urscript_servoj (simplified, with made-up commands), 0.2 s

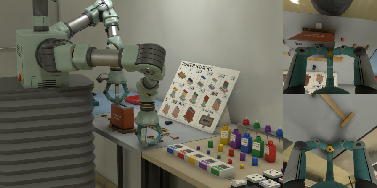R joints 96 46 -127 123 -125 72 -53, 391 -234 0, 0 0 -100, 39 -92 0, 14, tips 0 -15 131, 13 7 131, -13 7 131. L joints 118 18 -129 129 -101 60 -140, 360 87 114, 0 0 -100, -73 68 0, 14, tips 0 16 132, 13 -7 132, -13 -7 131. Torso joints 347. Base. Camera -219 -1910 577, 32 93 -20, 94 -33 -1
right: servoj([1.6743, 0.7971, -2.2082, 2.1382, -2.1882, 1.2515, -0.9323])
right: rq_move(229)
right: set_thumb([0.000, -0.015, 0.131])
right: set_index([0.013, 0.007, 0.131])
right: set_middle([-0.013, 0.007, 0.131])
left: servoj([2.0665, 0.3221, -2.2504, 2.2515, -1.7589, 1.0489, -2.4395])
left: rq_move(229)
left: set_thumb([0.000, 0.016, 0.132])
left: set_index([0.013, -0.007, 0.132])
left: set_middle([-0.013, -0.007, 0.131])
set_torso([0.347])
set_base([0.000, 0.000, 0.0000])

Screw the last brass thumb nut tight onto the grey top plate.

right: rq_move(255)
right: set_thumb([0.000, -0.010, 0.128])
right: set_index([0.004, 0.002, 0.125])
right: set_middle([-0.004, 0.002, 0.125])
left: servoj([2.0891, 0.3076, -2.2755, 2.2515, -1.7327, 1.0149, -2.9121])
left: rq_move(255)
left: set_thumb([0.000, 0.015, 0.131])
left: set_index([0.012, -0.006, 0.132])
left: set_middle([-0.012, -0.007, 0.131])
set_base([0.000, 0.000, 0.0002])
